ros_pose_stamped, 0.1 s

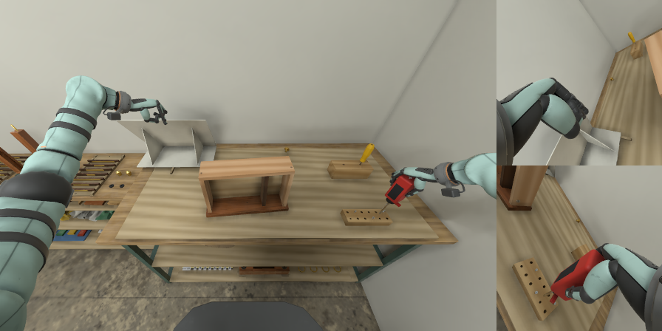R 453 -511 231, 0 0 -100, 94 34 0, 35, tips 9 16 104, 13 63 105, 2 64 105. L 644 300 375, 17 -30 -94, -67 66 -33, 0, tips 18 -37 68, 15 -40 105, 5 -37 63. Base. Head 0 42. Camera 86 -2 683, 73 0 -68, 0 -100 0
right_pose: {position: {x: 0.4529, y: -0.5112, z: 0.2311}, orientation: {x: -0.573, y: -0.820, z: 0.002, w: 0.000}}
right_gripper: {position: 0.0352}
right_thumb: {thumb_x: 0.0088, thumb_y: 0.0158, thumb_z: 0.1038}
right_index: {index_x: 0.0129, index_y: 0.0634, index_z: 0.1046}
right_middle: {middle_x: 0.0016, middle_y: 0.0639, middle_z: 0.1051}
left_pose: {position: {x: 0.6442, y: 0.3004, z: 0.3755}, orientation: {x: -0.372, y: 0.912, z: -0.173, w: 0.022}}
left_gripper: {position: 0.0000}
left_thumb: {thumb_x: 0.0180, thumb_y: -0.0373, thumb_z: 0.0675}
left_index: {index_x: 0.0148, index_y: -0.0402, index_z: 0.1047}
left_middle: {middle_x: 0.0049, middle_y: -0.0369, middle_z: 0.0626}
base: {forward: 0.0000, left: 0.0000, turn_left: 0.000}
head: {pan: -0.001, tilt: 0.732}

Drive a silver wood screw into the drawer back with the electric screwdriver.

right_pose: {position: {x: 0.4527, y: -0.5111, z: 0.2323}, orientation: {x: -0.573, y: -0.820, z: 0.002, w: 0.000}}
right_gripper: {position: 0.0202}
right_thumb: {thumb_x: 0.0136, thumb_y: 0.0599, thumb_z: 0.0823}
right_index: {index_x: 0.0166, index_y: 0.0335, index_z: 0.0935}
right_middle: {middle_x: 0.0034, middle_y: 0.0435, middle_z: 0.0982}
left_pose: {position: {x: 0.6440, y: 0.3004, z: 0.3756}, orientation: {x: -0.372, y: 0.912, z: -0.173, w: 0.023}}
left_thumb: {thumb_x: 0.0183, thumb_y: -0.0373, thumb_z: 0.0672}
left_index: {index_x: 0.0148, index_y: -0.0400, index_z: 0.1048}
left_middle: {middle_x: 0.0047, middle_y: -0.0366, middle_z: 0.0628}
base: {forward: -0.0001, left: 0.0001, turn_left: 0.000}
